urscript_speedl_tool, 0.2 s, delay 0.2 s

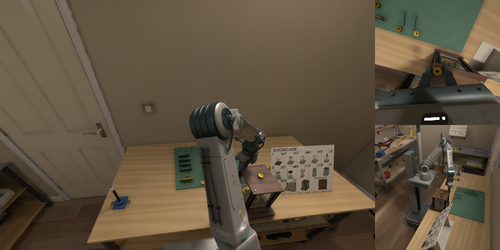R 314 588 458, 1 100 0, 88 -1 48, 31. Base. Camera 810, 0 55 83, 100 0 0

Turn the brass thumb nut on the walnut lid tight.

speedl(in_tool([0.002, 0.000, -0.004, 0.00, 0.00, -2.14]), a=5)
rq_move(182)
set_base([0.000, 0.000, 0.00])
